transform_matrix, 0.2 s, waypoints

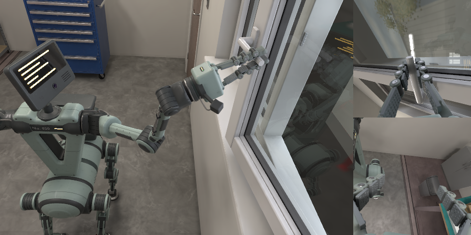R 305 -301 1198, 39 66 -64, 92 -33 22, 116. L 406 730 1520, -18 88 45, -9 44 -89, 15. Camera 977 502 1811, -76 5 -65, 2 100 6
right matrix: 0.066 0.916 0.395 0.305 0.675 -0.332 0.659 -0.301 0.735 0.223 -0.640 1.198; gripper: 0.116
left matrix: 0.980 -0.090 -0.176 0.406 0.197 0.441 0.876 0.730 -0.002 -0.893 0.450 1.520; gripper: 0.015

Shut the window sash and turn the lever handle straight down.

right matrix: 0.066 0.916 0.395 0.305 0.676 -0.332 0.658 -0.301 0.734 0.223 -0.641 1.198
left matrix: 0.994 -0.049 -0.100 0.396 0.111 0.454 0.884 0.771 0.002 -0.889 0.457 1.521; gripper: 0.000
